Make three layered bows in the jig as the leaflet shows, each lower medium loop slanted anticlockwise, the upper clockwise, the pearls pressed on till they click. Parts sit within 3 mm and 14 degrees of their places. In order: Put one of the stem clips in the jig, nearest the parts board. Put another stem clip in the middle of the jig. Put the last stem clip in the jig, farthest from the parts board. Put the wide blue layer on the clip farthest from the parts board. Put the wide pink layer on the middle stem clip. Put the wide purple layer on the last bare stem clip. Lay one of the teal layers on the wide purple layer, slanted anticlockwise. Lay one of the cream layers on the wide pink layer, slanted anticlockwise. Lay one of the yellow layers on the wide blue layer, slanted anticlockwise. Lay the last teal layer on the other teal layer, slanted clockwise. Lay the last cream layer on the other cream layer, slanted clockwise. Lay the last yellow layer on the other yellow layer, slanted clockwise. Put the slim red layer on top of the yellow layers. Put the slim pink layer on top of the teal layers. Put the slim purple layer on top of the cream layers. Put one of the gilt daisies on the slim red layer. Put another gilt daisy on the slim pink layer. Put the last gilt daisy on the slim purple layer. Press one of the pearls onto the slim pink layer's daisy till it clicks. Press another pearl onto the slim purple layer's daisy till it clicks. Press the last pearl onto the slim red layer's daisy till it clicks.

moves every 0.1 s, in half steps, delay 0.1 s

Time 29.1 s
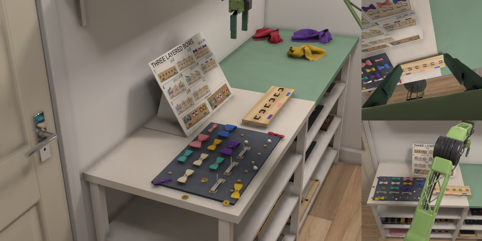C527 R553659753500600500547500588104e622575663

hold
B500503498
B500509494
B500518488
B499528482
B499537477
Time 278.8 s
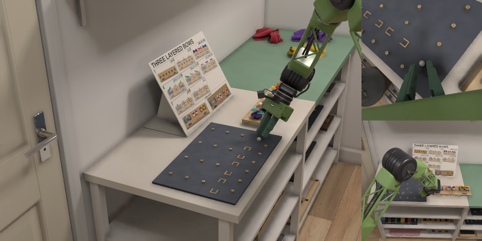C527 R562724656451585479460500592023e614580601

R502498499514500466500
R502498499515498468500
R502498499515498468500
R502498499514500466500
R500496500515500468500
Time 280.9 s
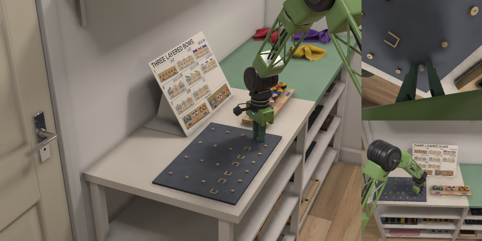C527 R562730656501600500460501592023e595578591

hold
hold
hold
hold
hold
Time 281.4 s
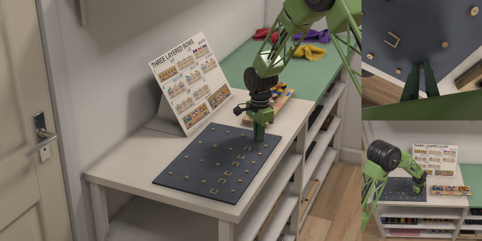C527 R562730656501600500460501592013e595578591

R500488500
R501472502
R504448512
R510434529
R520436553
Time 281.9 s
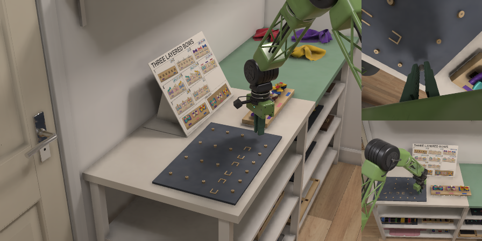C527 R562722658501600500460500592013e597575589

R527450576
R532468589
R535480595
R534488597
R534494597
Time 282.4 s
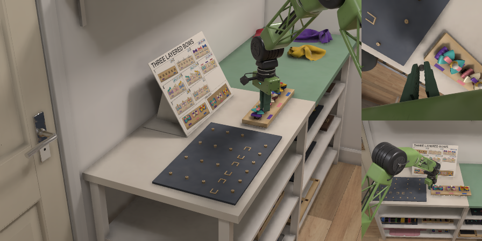C527 R570711681501600499460501592013e604577594

R533494595
R536496596
R536496596
R536496596
R533494595
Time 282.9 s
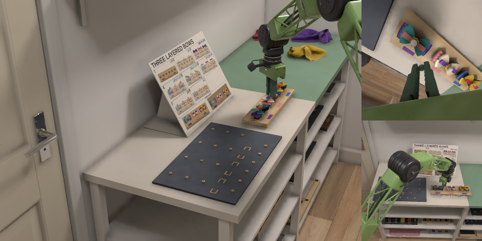C527 R580709707501600499460501592013e610590609

R534494597
R534496597
R535498595
R532500589
R529504584
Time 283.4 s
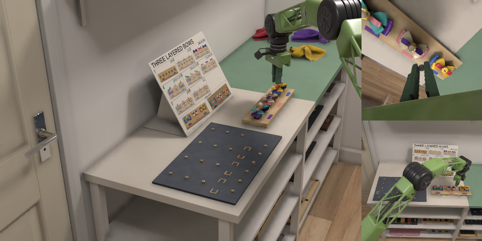C527 R589708734501600499460501592013e615609625

R525508570502500499500
R518512554
R511512535
R507514519
hold
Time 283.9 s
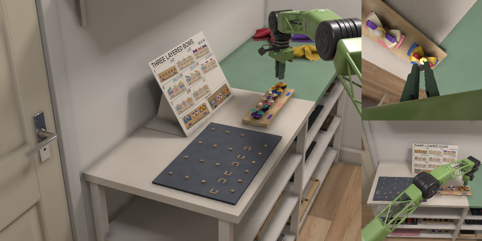C527 R595710749501600500460501592013e618629637

R501502502
hold
hold
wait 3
R498512501
R498520501
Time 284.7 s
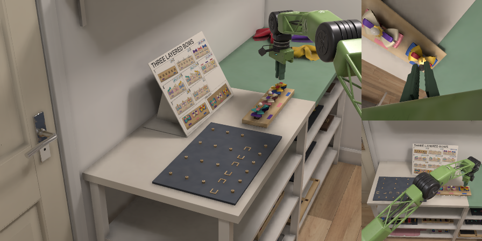C527 R595711750501600500460500592013e618631638

R498520501
R500512500
R500510500
R500510500
R500506500
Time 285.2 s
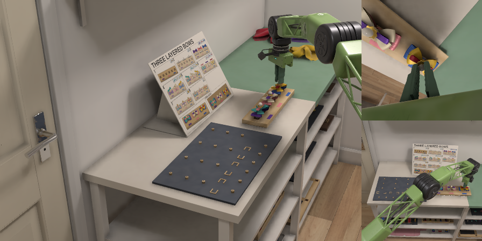C527 R595715750501600500460501592013e618632638

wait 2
R500506500
R500510500
R500516500
R500520500
R500522500
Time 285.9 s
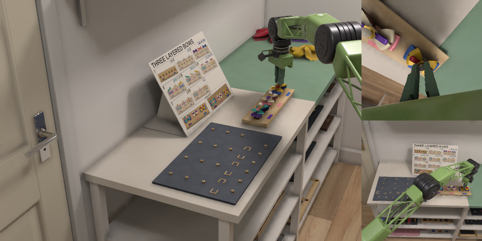C527 R595716750501600500460500592013e618632638

hold
R500516500
R500510500
R500502500
R500494500
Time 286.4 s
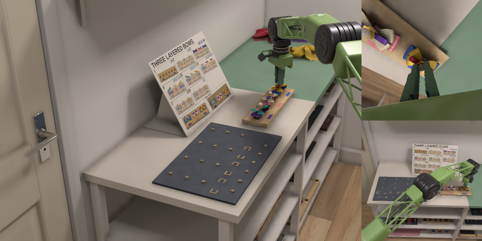C527 R595716750501600500460500592013e618633639

hold
hold
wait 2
R500498500
hold
hold
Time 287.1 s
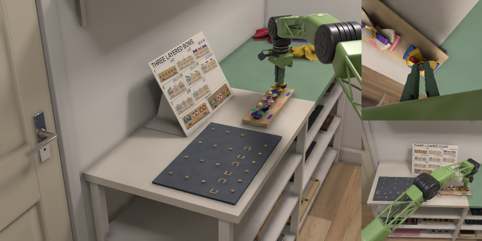C527 R595716750501600500460501592013e618632638

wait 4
R500504500
R500508500
hold
hold
R500502500
hold
R500502500500500500510
